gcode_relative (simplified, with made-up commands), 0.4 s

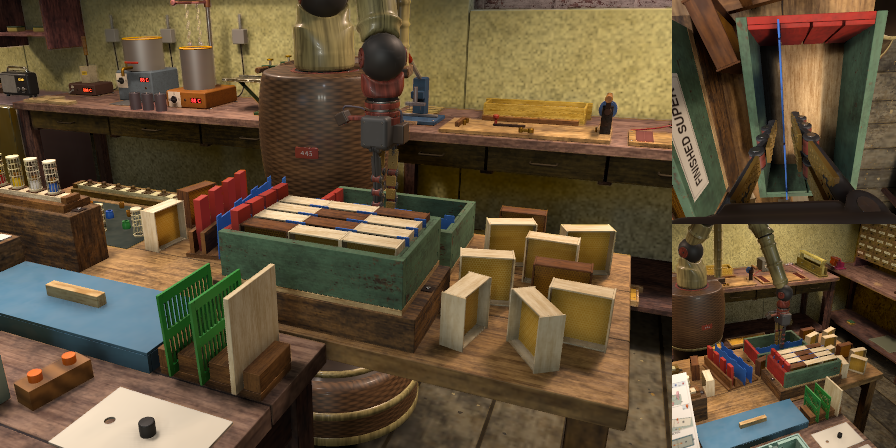R 520 259 836, -1 0 -100, -99 16 1, 23. Base. Camera 1604 481 1211, -90 -26 -35, -27 96 -2

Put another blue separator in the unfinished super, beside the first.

G91 G1 X-2.7 Y-32.5 Z41.9 A-0.2 B-0.1 C-10.0 S14.0
